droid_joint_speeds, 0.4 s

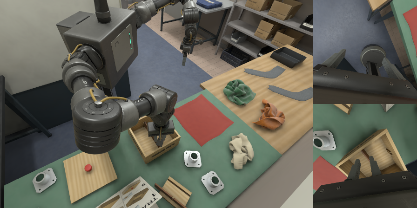R joints 113 45 -123 123 -68 5 47, 440 -314 973, 0 1 -100, -89 -46 0, 28. L joints 119 47 -121 128 -71 10 -9, 426 320 1013, 0 0 -100, 9 -100 0, 110. Torso joints 761. Base. Camera 510 -648 1639, -18 62 -77, 95 31 4

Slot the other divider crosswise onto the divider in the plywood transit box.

[-0.06, 0.13, 0.02, -0.42, -0.07, 0.10, 0.56, 0.75, 0.00, -0.01, 0.00, 0.00, 0.00, 0.00, 0.00, 0.00, 0.000, 0.000, 0.000, 0.000]
